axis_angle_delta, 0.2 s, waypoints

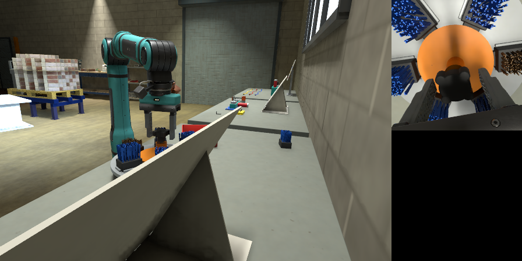R 394 -367 129, 0 1 -100, -100 5 0, 62. Camera 642 -1020 331, -20 94 -26, 98 22 2

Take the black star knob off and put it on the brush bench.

position: 0.0 0.0 0.0; rotation: 0.00 0.02 -1.00 27.8
